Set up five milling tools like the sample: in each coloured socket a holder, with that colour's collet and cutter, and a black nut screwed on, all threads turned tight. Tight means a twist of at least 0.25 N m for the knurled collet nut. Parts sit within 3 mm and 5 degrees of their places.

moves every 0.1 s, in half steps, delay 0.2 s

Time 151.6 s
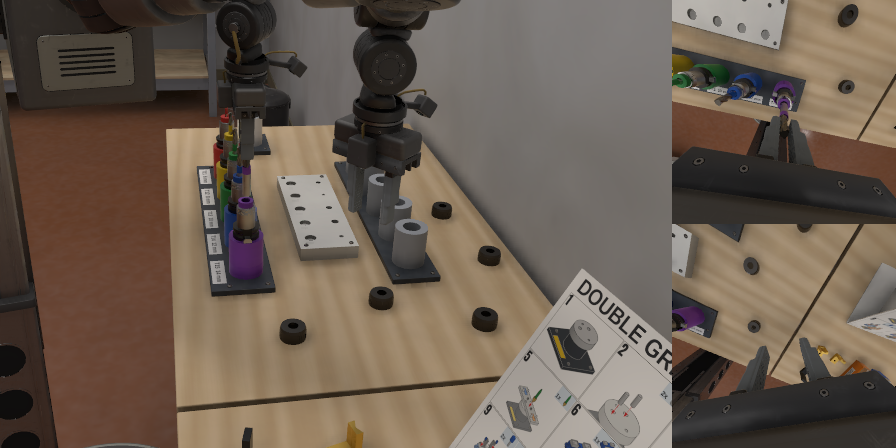C527 R517615488500600500580500440043e516519434 L468619543500600500522500402013e477525598

L498542501
L501542502
L498536501
L498524501
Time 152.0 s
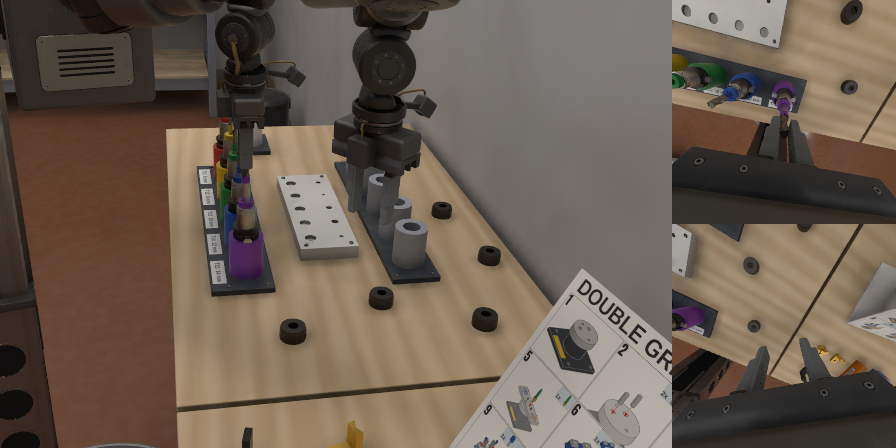C527 R517615488500600500580500440043e516519434 L468626543500600500522500402013e477531597

L498514501
L500506500500500500512
hold
hold
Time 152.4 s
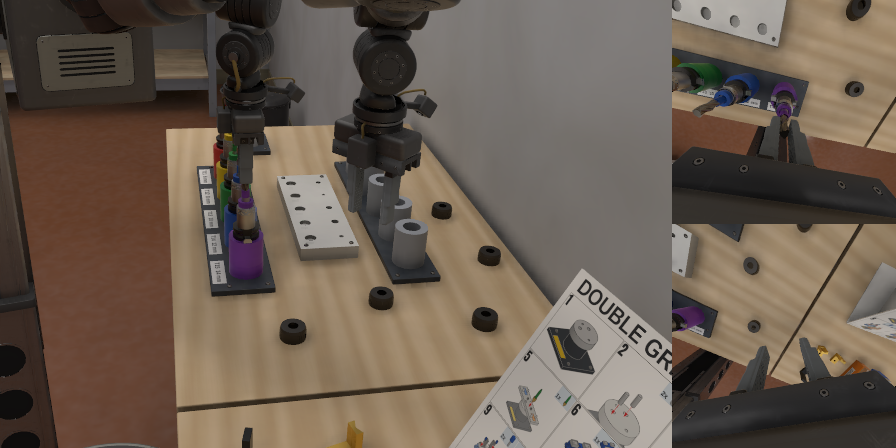C527 R517615488500600500580500440043e516519434 L467630543500600500522500402013e478534596

hold
hold
hold
R522518502500496500508 L498472501
R548540503500492500515 L500446504
